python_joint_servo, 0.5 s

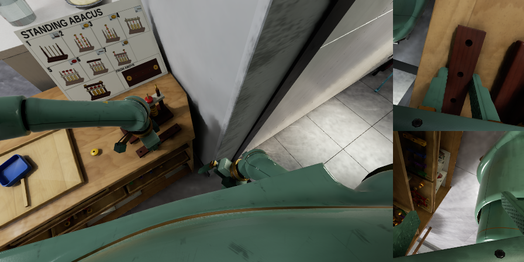R joints -15 29 -27 115 60 -69 85, 237 -107 677, 9 56 -82, -63 -61 -48, 110. L joints 83 23 -114 99 90 -75 40, 407 85 753, 0 0 -100, 91 42 0, 29. Torso joints 308. Camera 138 -16 1323, 44 -11 -89, -25 -97 0
right.servo_j([-0.257, 0.501, -0.474, 2.015, 1.051, -1.213, 1.481])
right.gripper.move(0.110)
left.servo_j([1.448, 0.394, -1.986, 1.734, 1.577, -1.315, 0.705])
left.gripper.move(0.029)
torso.move(0.308)

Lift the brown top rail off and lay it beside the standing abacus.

right.servo_j([-0.256, 0.501, -0.474, 2.016, 1.052, -1.215, 1.483])
left.servo_j([1.442, 0.392, -1.988, 1.726, 1.571, -1.311, 0.701])
left.gripper.move(0.050)
